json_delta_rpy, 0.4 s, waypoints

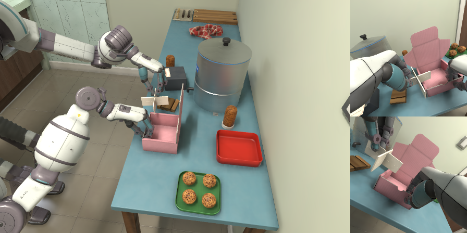R 748 -49 60, 33 1 -94, 94 2 33, 1, tips 22 47 153, 30 68 154, 6 67 154. L 765 116 145, 18 -25 -95, -98 -3 -18, 0, tips 22 -48 153, 29 -68 154, 6 -66 155. Base. Camera 915 -686 759, -6 73 -68, 99 11 4

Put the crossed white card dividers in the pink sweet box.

{"right": {"position": {"x": 0.0, "y": -0.2, "z": 0.1}, "rotation": {"roll": 0.0, "pitch": -0.1, "yaw": 0.0}, "grip": 0.15, "thumb": {"thumb_x": -0.1, "thumb_y": -9.3, "thumb_z": 0.1}, "index": {"index_x": 0.0, "index_y": 8.5, "index_z": 0.1}, "middle": {"middle_x": 0.0, "middle_y": 9.4, "middle_z": 0.1}}, "left": {"position": {"x": 0.1, "y": -0.5, "z": -0.2}, "thumb": {"thumb_x": 0.7, "thumb_y": -8.6, "thumb_z": -2.8}, "index": {"index_x": 0.4, "index_y": 5.3, "index_z": -1.8}, "middle": {"middle_x": 0.3, "middle_y": 3.4, "middle_z": -1.7}}, "base": {"forward": 0.6, "left": 0.1, "turn_left": 0.0}}
